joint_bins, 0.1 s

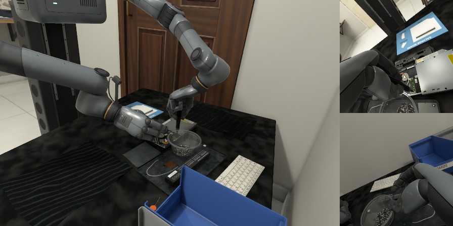R joints 36 48 -73 101 152 32 -17, 545 -20 634, 30 81 -50, 94 -35 1, 8, tips 17 29 123, 25 64 125, 6 44 75, -13 40 67. L joints 56 29 -67 60 100 -93 -124, 523 128 616, 0 -3 -100, 94 35 -1, 8, tips 16 -34 123, 24 -58 124, 6 -58 124, -14 -43 56. Torso joints 526. Base. Camera 883 -468 960, -50 74 -44, 81 59 7

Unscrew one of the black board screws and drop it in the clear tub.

127 127 128 127 127 128 129 22 128 128 128 128 128 128 128 128 128 128 128 128 118 142 133 147 131 152 164 0 128 128 128 128 128 128 128 128 128 128 128 128 129 128 128 128
